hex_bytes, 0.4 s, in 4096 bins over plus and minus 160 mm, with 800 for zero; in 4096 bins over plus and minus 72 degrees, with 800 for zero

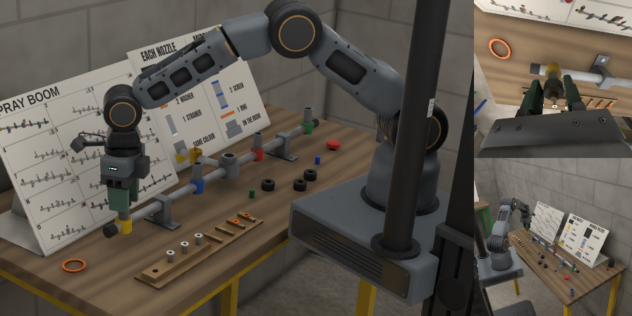R -179 699 1349, 1 100 0, 25 0 97, 37. Base. Camera 798, 2 41 91, 100 -5 0

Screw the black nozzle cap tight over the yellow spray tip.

8057FC7FA7FE80225A9B4800800800
